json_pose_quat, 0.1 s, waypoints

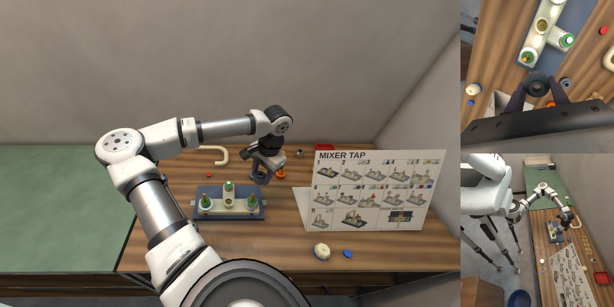R 637 -14 965, -6 6 -100, 63 78 1, 46. Base. Head 11 45. Camera 250 16 1446, 70 14 -70, 20 -98 0
{"arm": {"position": [0.637, -0.014, 0.965], "rotation": [0.040, -0.331, -0.943, -0.017], "gripper": 0.046}, "base": [0.000, 0.000, 0.000], "head": [0.197, 0.779]}

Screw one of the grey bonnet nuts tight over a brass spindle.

{"arm": {"position": [0.599, 0.000, 0.963], "rotation": [0.038, -0.391, -0.919, -0.019], "gripper": 0.036}, "head": [0.200, 0.778]}
